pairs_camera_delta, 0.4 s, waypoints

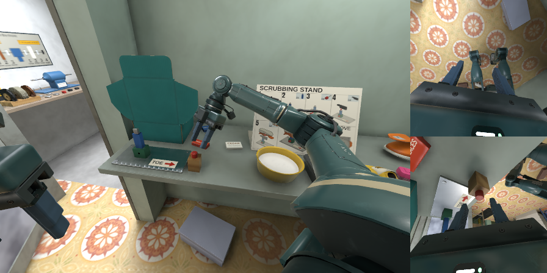R -23 18 539, -41 89 20, 59 43 -68, 50. L -236 128 191, 0 86 52, 96 -14 24, 66. Base. Head -35 31. Camera 406, 0 -86 -51

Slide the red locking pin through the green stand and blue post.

R: position x=+6 y=+3 z=+2 rotation rx=-2.5 ry=+0.0 rz=+2.0 | L: position x=+0 y=+0 z=+1 | base forward=+0 left=+0 turn_left=+0.0
